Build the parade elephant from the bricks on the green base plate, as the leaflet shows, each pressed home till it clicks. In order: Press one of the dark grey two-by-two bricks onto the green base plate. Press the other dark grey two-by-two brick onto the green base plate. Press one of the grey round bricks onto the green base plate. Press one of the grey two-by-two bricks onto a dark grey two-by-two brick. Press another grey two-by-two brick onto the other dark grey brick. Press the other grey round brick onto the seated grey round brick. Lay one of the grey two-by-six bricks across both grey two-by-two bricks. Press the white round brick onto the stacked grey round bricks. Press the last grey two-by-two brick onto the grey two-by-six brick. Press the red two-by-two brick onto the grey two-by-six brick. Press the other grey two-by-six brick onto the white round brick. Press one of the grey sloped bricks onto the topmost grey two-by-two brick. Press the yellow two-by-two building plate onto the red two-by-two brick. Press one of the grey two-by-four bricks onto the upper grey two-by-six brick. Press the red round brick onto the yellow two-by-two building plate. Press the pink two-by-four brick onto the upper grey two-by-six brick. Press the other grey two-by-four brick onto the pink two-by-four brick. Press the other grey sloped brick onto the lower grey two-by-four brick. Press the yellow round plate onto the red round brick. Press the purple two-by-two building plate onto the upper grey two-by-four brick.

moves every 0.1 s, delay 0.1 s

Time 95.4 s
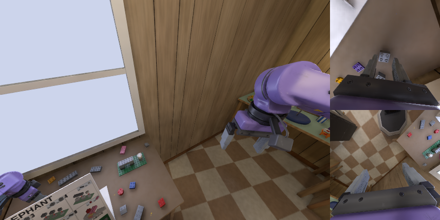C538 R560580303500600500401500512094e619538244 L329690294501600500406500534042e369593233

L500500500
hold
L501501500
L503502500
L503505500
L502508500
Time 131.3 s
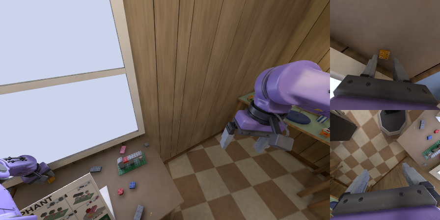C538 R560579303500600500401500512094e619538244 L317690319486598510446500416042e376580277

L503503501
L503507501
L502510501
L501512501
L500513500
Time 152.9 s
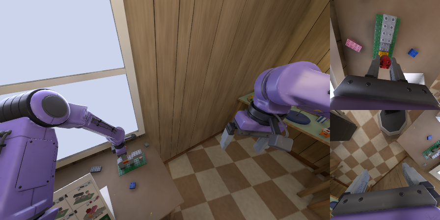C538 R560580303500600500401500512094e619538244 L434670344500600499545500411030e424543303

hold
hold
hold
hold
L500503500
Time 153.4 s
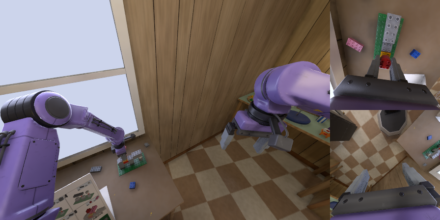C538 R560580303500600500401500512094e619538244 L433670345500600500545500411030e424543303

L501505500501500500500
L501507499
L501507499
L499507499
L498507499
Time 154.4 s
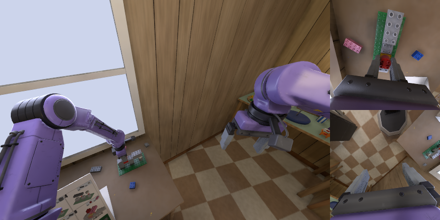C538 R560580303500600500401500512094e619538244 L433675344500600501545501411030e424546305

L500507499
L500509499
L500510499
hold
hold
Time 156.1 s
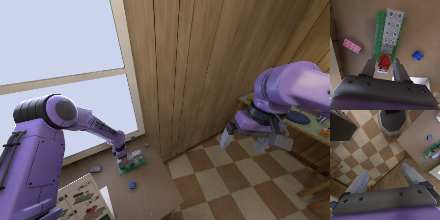C538 R560580303500600500401500512094e619538244 L433674344500600501545501411047e425545304

L494458512500504501500e488477483
L487456525499509502500
L478467542498517504500
L471483554497524506528
L468500561497527507500
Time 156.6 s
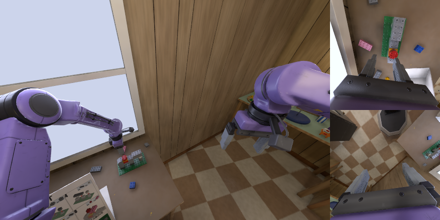C538 R560580303500600500401500512094e619538245 L427660356496600500530501405049e419542302

L469513560498526507500
L477533544499518505500
L486552525500510503500e503556520
L494563510e505555516
L498563503e505552512
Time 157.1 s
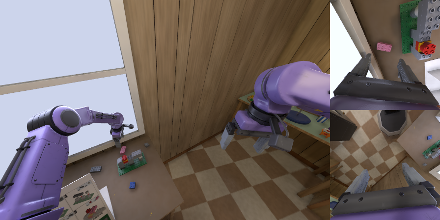C538 R560580303500600500401500512094e619538244 L418673372489599499506499400075e419564310

L500554501501501500500
L501543500
L501527500
hold
hold
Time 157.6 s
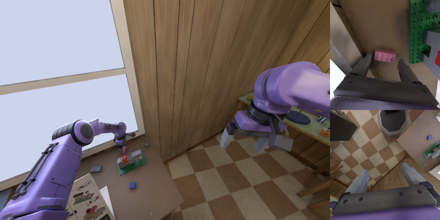C538 R560580303500600500401500512094e619538244 L418690373489599499505500400075e422577312

hold
hold
hold
L500505500
L500509500
L500513500
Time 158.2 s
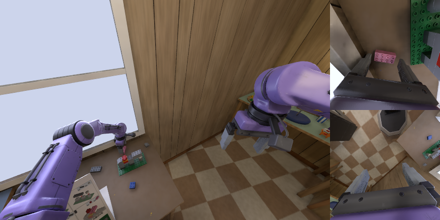C538 R560580303500600500401500512094e619538244 L418691373489599499505500400075e422579312

L500513501
L500514500
L500513500
L500510499
L500505500501500500477
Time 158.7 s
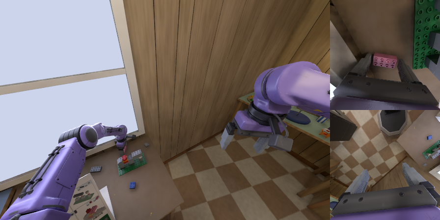C538 R560580303500600500401500512094e619538244 L418696373489599499505500400075e423584312

hold
hold
hold
L500498500
L500485500
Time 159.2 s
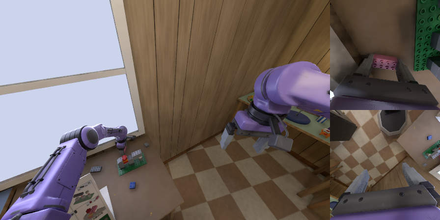C538 R560580303500600500401500512094e619538244 L418697373489599500505501400062e423584312

L500469500
L501450499
L503438496499499500500e490446493
L510434488499495500500
L520439478499491500500
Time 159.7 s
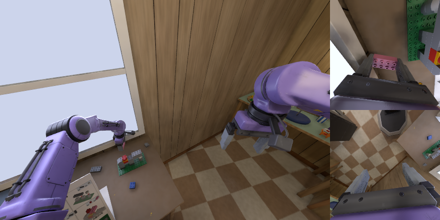C538 R560580303500600500401500512094e619538244 L419678372490599501507501400062e420566310

L532455466499484500500
L541471456499477500500
L545486452498474500500
L543495453499475500500e530472492
L534503462499481500500e525483495
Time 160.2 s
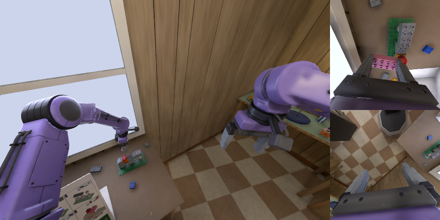C538 R560580303500600500401500512094e619538244 L435665356490599497535501406062e430545306

L525507472499488500500
L514507484
hold
L502501498500499499500
hold
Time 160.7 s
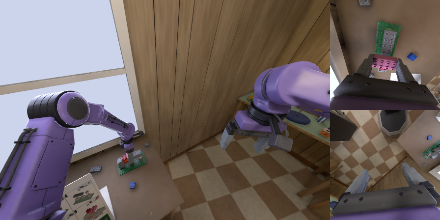C538 R560580303500600500401500512094e619538244 L442667348490599495545500411062e435544305

hold
hold
L500503500
L500506500
L500509500
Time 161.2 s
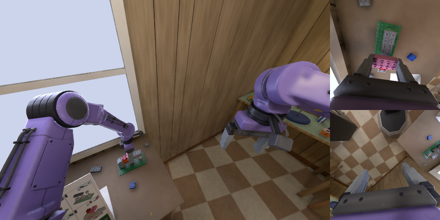C538 R560580303500600500401500512094e619538244 L442668349491600496545500411062e434544305

L500508500
L499507499
L498504499
L498503499
L499503499
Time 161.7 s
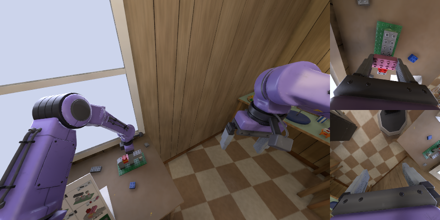C538 R560580303500600500401500512094e619538244 L441671348491599496545500411062e435546306

L500505499
L500507500
L500509500
L500510500
L500508500
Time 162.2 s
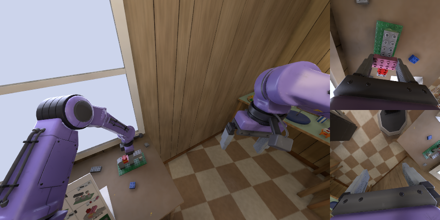C538 R560580303500600500401500512094e619538244 L441674348491599495545500411062e435548307

L500507500
L500506500
L500505500
L500505500
L500507500
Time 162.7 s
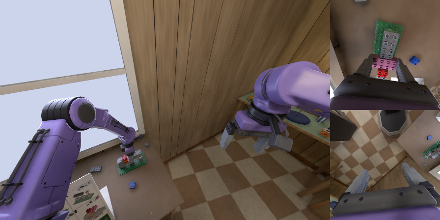C538 R560580303500600500401500512094e619538245 L441676349491599496545500411062e436550309

L500509500
L500509500500499499500
L500508500
hold
hold
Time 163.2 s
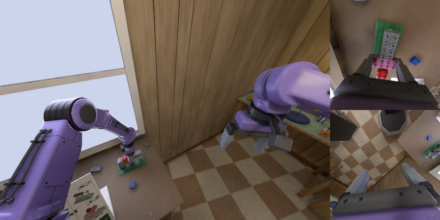C537 R560580303500600500401500512094e619538245 L441676349491599495545500411062e436550309

hold
L500504500
L500501500
L500501500500500500500
L500501500500500500517
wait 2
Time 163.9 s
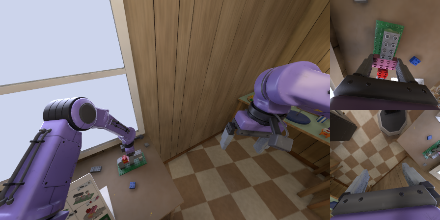C538 R560580303500600500401500512094e619538244 L441676348491599495545500411079e436550308

hold
L500497500
L499482499
L494467499e488474486
L475463495501503499500
L454472490501507498500
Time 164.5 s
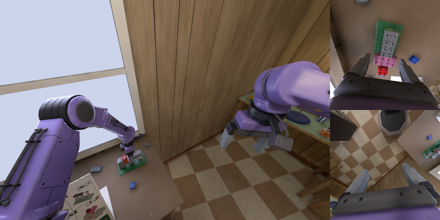C538 R560580303500600500401500512094e619538244 L440670348491599496545500411079e433544305

L436491486501510497500
L428508485501513496463e441503485
L425519484501515496500e437514485
L425524484501516496500e435521482
L425525484501515497500e437526478
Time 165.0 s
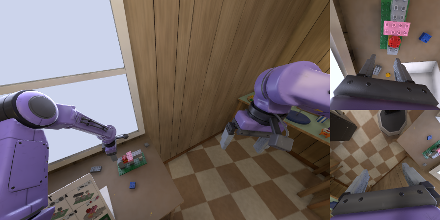C538 R560580303500600500401500512094e619538244 L414669343495600499529500404042e409544298

L427527484501514497500
L434533485500512497500
L443540487500509498500
L460542491
L477537494
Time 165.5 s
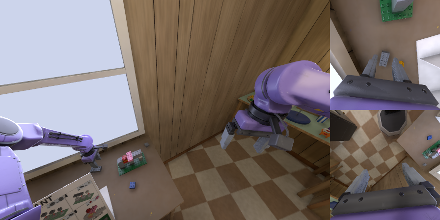C538 R560579303500600500401500512094e619538244 L386682337500600500512500401042e389559290

L491524498
L498512499
L500504500501500500500
hold
hold
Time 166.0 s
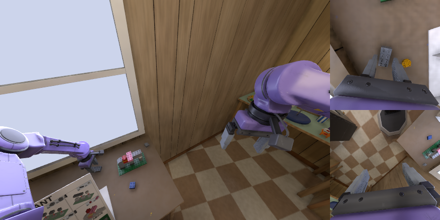C538 R560579303500600500401500512094e619538244 L382690336500600500511500401042e388564291

hold
hold
hold
L501499501
L501499501
hold
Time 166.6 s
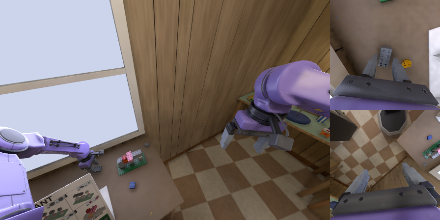C538 R560579303500600500401500512094e619538244 L382690336500600500511500401042e388564291

hold
L500504500
L499509500
L499512500e498513502
L499514500
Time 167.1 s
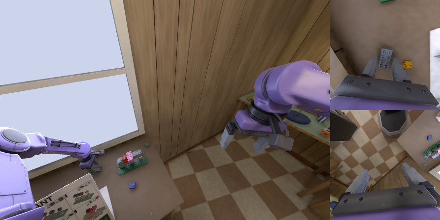C538 R560579303500600500401500512094e619538244 L382692336500600500511500401042e388566292

L500513501
L500513500500501500500
L500509500
hold
hold
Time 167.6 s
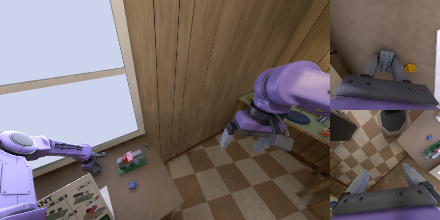C538 R560580303500600500401500512094e619538244 L382697336500600500510500401042e389570293

hold
L500500500500500500478
hold
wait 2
L500497500
L501485500
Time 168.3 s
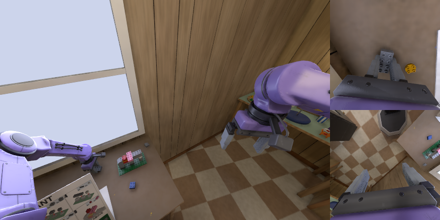C538 R560580303500600500401500512094e619538244 L382697336500600500510500400030e388570293

L505470502500499500500
L520459509500497500500
L536456515500495500500e518464506
L550460521499493500500e528467513
L557465525499491500500e534472517
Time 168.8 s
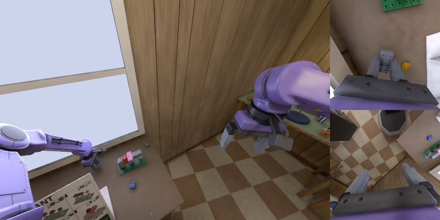C538 R560579303500600500401500512094e619538244 L390684340500600501514501401030e393558294

L560470527499489500500e539476519
L562472526500488500500e541479518
L564472524500487500500e542480516
L565472521500487500500
L566472515500488500500
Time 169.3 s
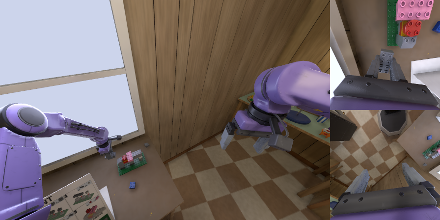C538 R560580303500600500401500512094e619538244 L415671350500600500530500405030e410548301

L566474508500489499500
L563481497500490499500e540481502
L556490490500492499500e536486501
L540505488500494500500e527497504
L524515492e518506507
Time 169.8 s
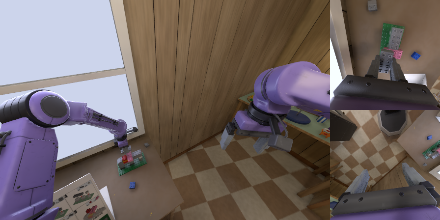C538 R560580303500600500401500512094e619538244 L440663351500600500543500410030e427541303

L510516496
hold
hold
hold
hold
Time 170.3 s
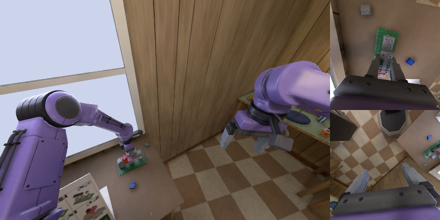C538 R560580303500600500401500512094e619538244 L444668350500600500545500411030e429544304

hold
hold
hold
L499500500
hold
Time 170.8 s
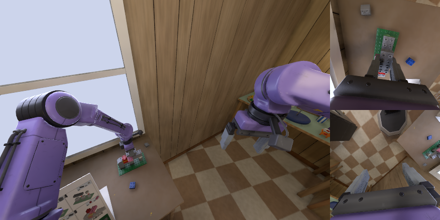C538 R560580303500600500401500512094e619538244 L444668350500600500545500411030e429544304

L499500500
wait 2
L500505499
L500509499
L500510499
L500508500
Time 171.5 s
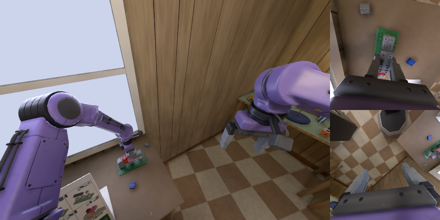C538 R560580303500600500401500512094e619538244 L444670350500600500545500411030e429545305

L500506499
L499505499
L499506499
L499508499
L499510500
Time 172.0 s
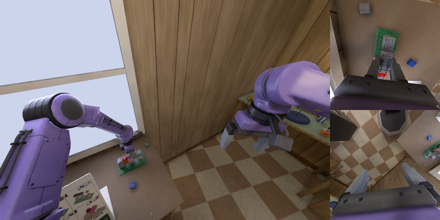C538 R560580303500600500401500512094e619538245 L444671350500600501545501411030e429546306

L499512500
L499513499
L499513499
hold
hold
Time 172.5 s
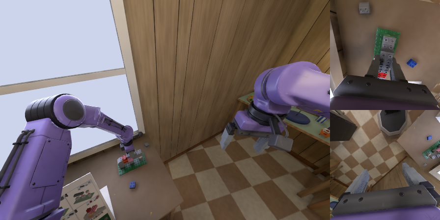C537 R560580303500600500401500512094e619538245 L444672351500600501545501411030e430547307

hold
L499507500
L499502499500500500500
L499501499
L499501499500500500517
hold
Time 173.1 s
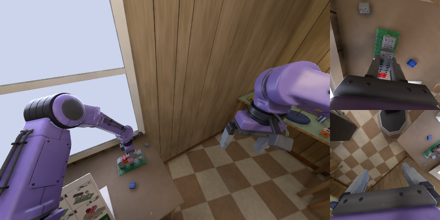C538 R560580303500600500401500512094e619538244 L444672349500600501545501411045e430546306

L500500500
hold
L501497500
L501484501
L502471504500499499500
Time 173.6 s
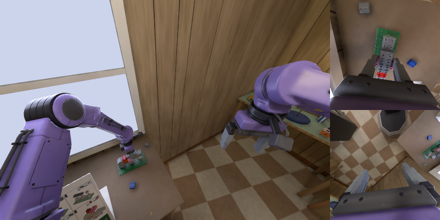C538 R560580303500600500401500512094e619538244 L444671350500600501545501411047e430545305

L510470520501497497500e494490493
L519481537502494495500e496507503
L527502552504491493500e501529515
L530520559505489491495
L531534560506488490500
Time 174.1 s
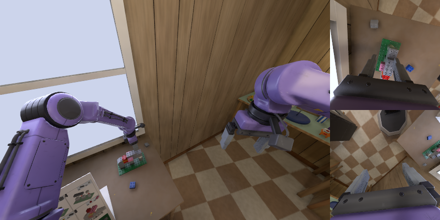C538 R560579303500600500401500512094e619538244 L451665365507600505553500415043e430549308

L530541558506488491500
L526546549506490492500
L521548539505493494500
L514545525
L508538515
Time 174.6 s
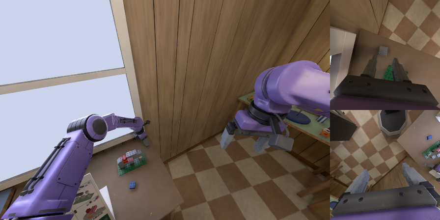C538 R560579303500600500401500512094e619538244 L461683384516598512563499423042e436576314

L503525506
L501513502
hold
hold
hold
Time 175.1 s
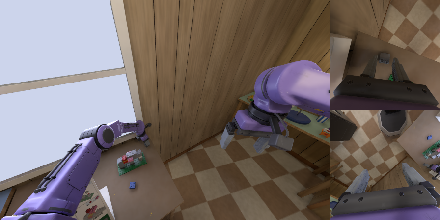C538 R560579303500600500401500512094e619538244 L462689386516598513564500423042e438584314

hold
L500505500500499500500
L500510500
L501514500
L501515500
L500515500
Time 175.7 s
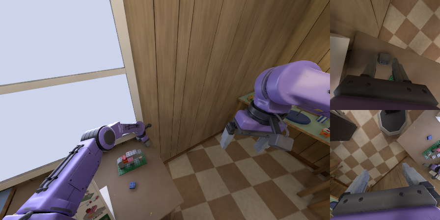C538 R560579303500600500401500512094e619538244 L462693386516598513564500423042e439588314

L500514500
L500510500
L500506500501500500477
hold
hold
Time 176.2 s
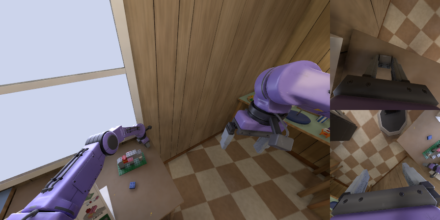C538 R560579303500600500401500512094e619538244 L462697386516598513564500423030e440592313

hold
L500498500
L499484498
L498466495
L496448483e481433503
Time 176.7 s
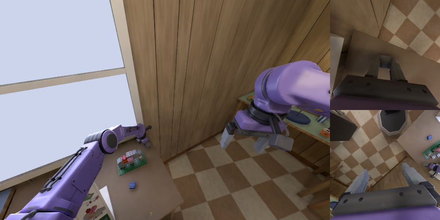C538 R560579303500600500401500512094e619538244 L462693385516598514564501423030e439586314

L492440467499500500500
L489438454499503500500
L487441446499507500500
L487447443498514500500
L488456445498518500500
